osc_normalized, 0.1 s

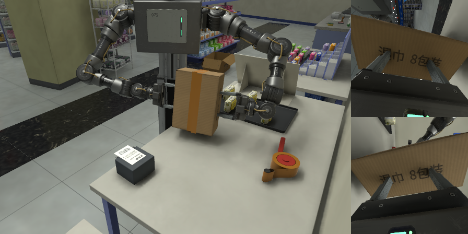R 371 81 967, 24 97 0, -23 5 97, 98. L 427 305 968, -24 -97 -1, 23 -5 -97, 98. Base. Camera 1495 219 1494, -86 -11 -49, -13 99 0

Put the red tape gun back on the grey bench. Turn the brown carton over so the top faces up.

[-0.007, -0.009, -0.002, 0.032, 0.103, -0.021, -0.80, 0.008, -0.015, 0.000, 0.031, 0.103, -0.018, -0.80, 0.000, 0.000, 0.000]
